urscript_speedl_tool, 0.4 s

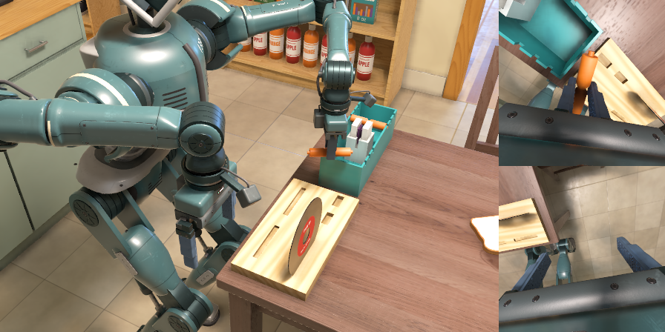R -68 630 612, 0 100 0, -46 0 -89, 110. L 189 787 1045, 0 100 0, 1 0 -100, 21. Base. Camera 929, -1 62 78, 100 1 0

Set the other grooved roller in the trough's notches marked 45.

speedl(in_tool([0.000, 0.000, 0.000, 0.00, 0.00, 0.00]), a=5) # right
rq_move(0) # right
speedl(in_tool([0.139, -0.176, 0.025, 0.00, 0.01, 0.98]), a=5) # left
rq_move(221) # left
set_base([0.000, 0.000, 0.000])
